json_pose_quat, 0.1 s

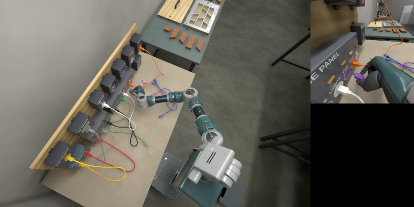R 684 -274 85, 62 13 -77, 20 -98 0, 2, tips 18 35 124, 16 58 125, 7 45 62, -10 43 55, -22 42 50. Base. Camera 277 153 1211, 17 -37 -91, -81 -58 9
{"arm": {"position": [0.684, -0.274, 0.085], "rotation": [0.033, -0.937, -0.096, -0.335], "gripper": 0.002, "thumb": [0.018, 0.035, 0.124], "index": [0.016, 0.058, 0.125], "middle": [0.007, 0.045, 0.062], "ring": [-0.010, 0.043, 0.055], "little": [-0.022, 0.042, 0.050]}, "base": [0.000, 0.000, 0.000]}

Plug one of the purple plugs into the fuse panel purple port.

{"arm": {"position": [0.686, -0.274, 0.086], "rotation": [0.036, -0.940, -0.109, -0.322], "gripper": 0.000, "thumb": [0.018, 0.052, 0.118], "index": [0.019, 0.040, 0.118], "middle": [0.007, 0.045, 0.063], "little": [-0.022, 0.042, 0.051]}}
